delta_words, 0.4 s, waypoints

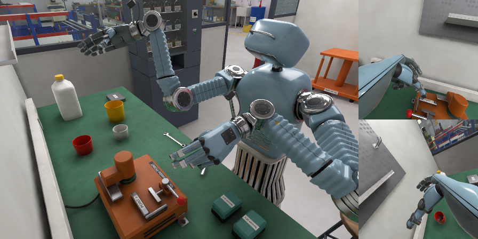R -322 174 784, -56 36 -74, -76 13 64, 108, tips 16 23 126, 25 155 127, 7 155 127, -11 156 122, -28 156 103. L 2 387 445, -70 62 34, 53 14 84, 58, tips 16 -47 128, 26 -122 127, 6 -122 127, -9 -63 72, -21 -61 63. Camera 702, -1 53 85, 100 2 0

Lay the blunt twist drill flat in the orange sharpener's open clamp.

R left 41 up 23 away 38 tipaway 0 L left 22 down 37 away 67 tipnear 10 cw 14 tipright 5 close 12t500490500i500502500m500502500r499500500l501500500
